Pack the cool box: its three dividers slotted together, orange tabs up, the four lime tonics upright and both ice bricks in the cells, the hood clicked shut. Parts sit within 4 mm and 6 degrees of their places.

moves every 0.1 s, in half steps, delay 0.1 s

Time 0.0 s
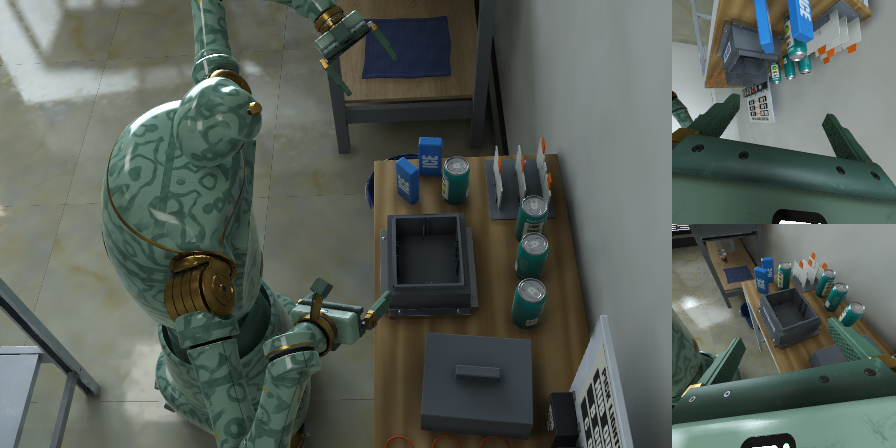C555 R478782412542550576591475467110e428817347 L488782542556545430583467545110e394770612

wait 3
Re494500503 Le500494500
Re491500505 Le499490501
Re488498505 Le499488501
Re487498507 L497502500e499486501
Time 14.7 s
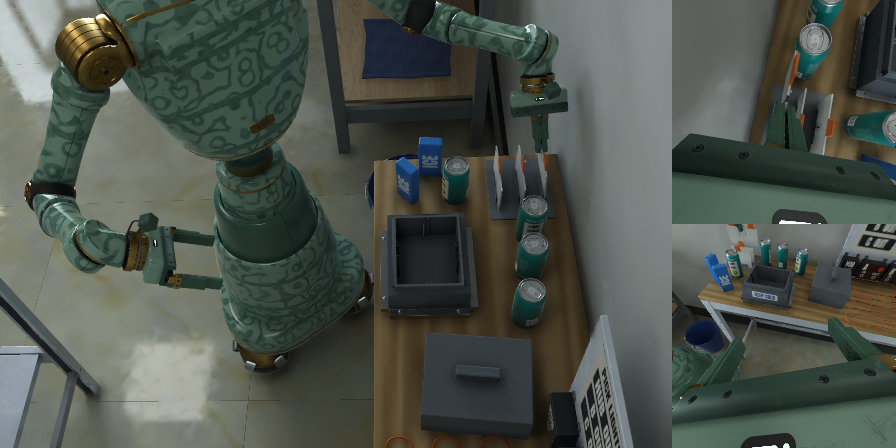C555 R415782431586550512527474407110e325783476 L575811509507581442400510501002e515778586

L431442452500500503500e502502490
L423464441500500506500e494510476
L419488433500500506500e488514467
L418504432500500506500e482518463
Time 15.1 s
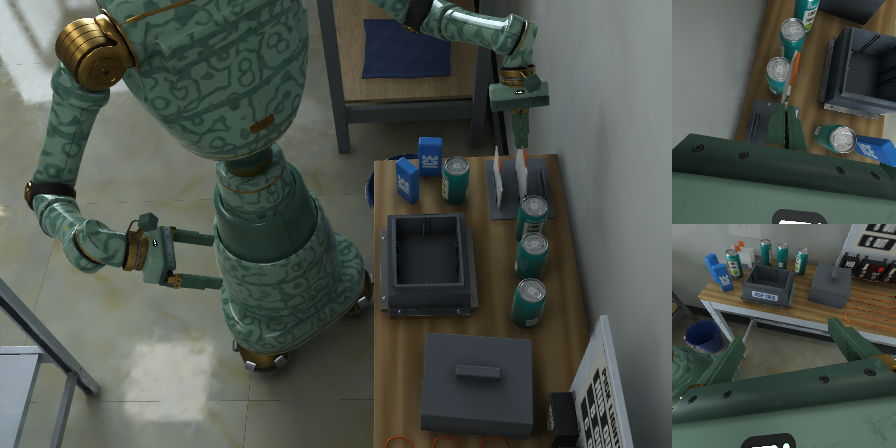C555 R415782431586550512527474407110e325783476 L560798499506581442400508501002e515778585

L419512431e477522458
L420516432500502503500e473522454
L420518432498502504500e469522452
L420518432498500504500e468520451
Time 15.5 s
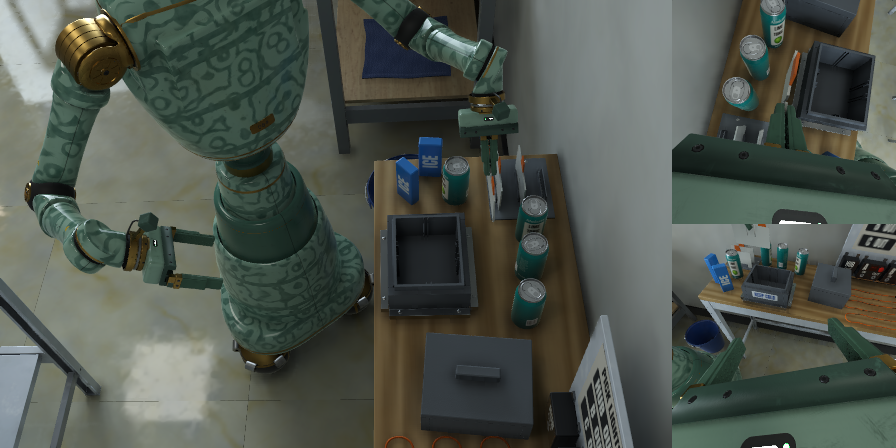C555 R415782431586550512527474407110e325783476 L543800484503582442400505501002e510783575

L422518434500500503500e466518449
L420518435500500503500e462514448
L423516435500500503500e464512449
L430514439500500503500e466508452
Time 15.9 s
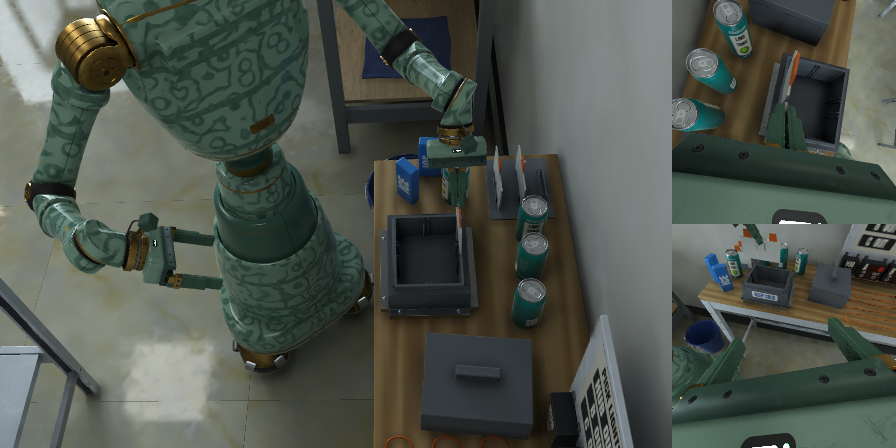C555 R415782431586550512527474407110e325783476 L526805469501582442400502501002e503787564

L445512456500500503500e472506464
L464508470
L481502485
hold
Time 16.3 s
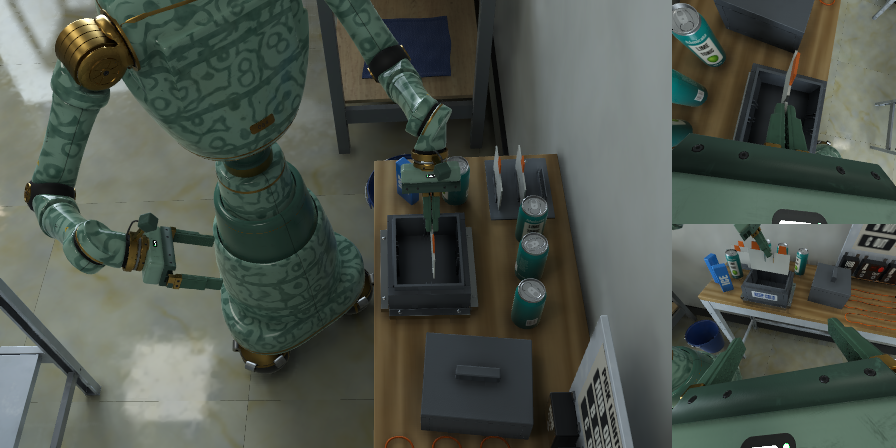C555 R415782431586550512527474407110e325783476 L514808458500582443400501501002e497788556

hold
hold
hold
L497512506
L494522511499502501500
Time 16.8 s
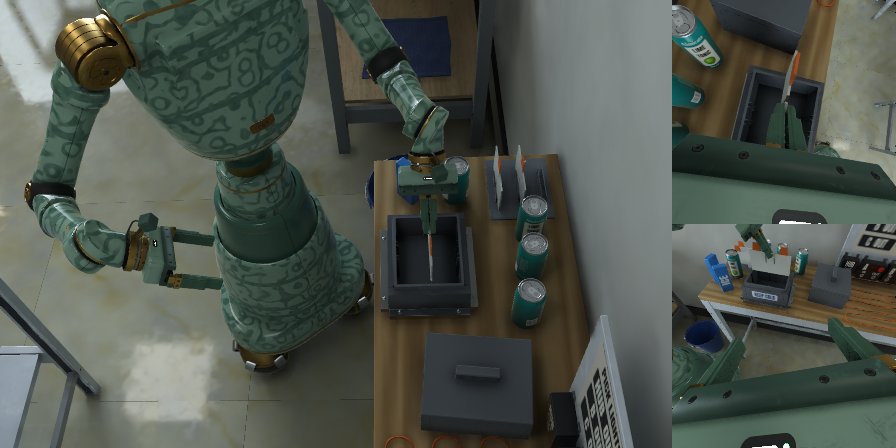C555 R415782431586550512527474407110e325783476 L513808458500582442400501501002e496788555

L497524508
L498526504
L499530501
L500532500
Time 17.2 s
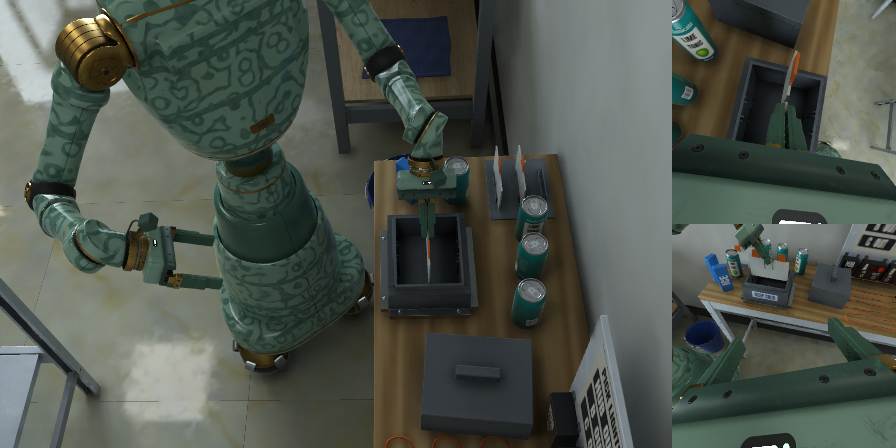C555 R415782431586550512527474407110e325783476 L512814459499581442400500502002e495789558

L501540501
L499546501
L499544501
L500540500
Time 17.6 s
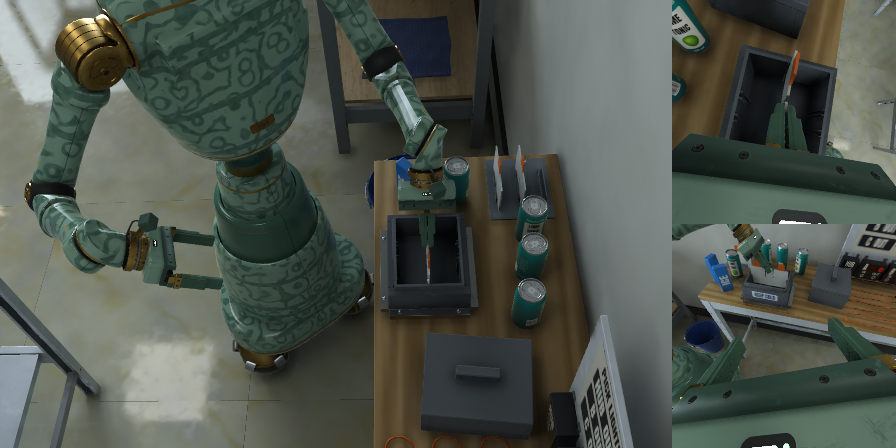C555 R415782431586550512527474407110e325783476 L512823459499582442400500502002e494790560

L500532500
L499520501
L500510503
hold
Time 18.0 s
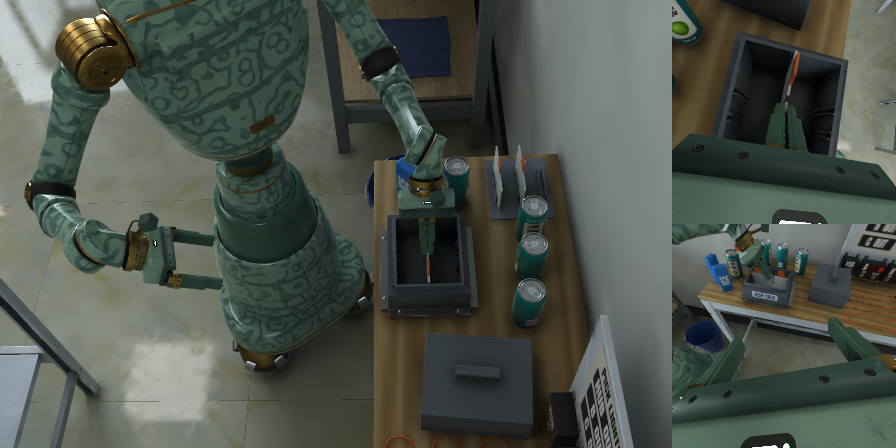C555 R415782431586550512527474407110e325783476 L512829459499581442400500502002e493791560

hold
hold
L500500500
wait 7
L500500500500500500520
hold
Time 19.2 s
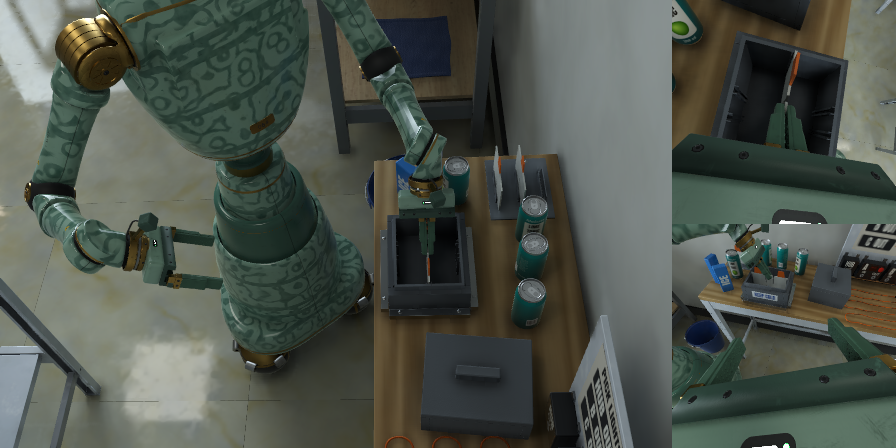C555 R415782431586550512527474407110e325783476 L512829459499581442400500502004e493791560

hold
L500498500
L499494501
L500484503
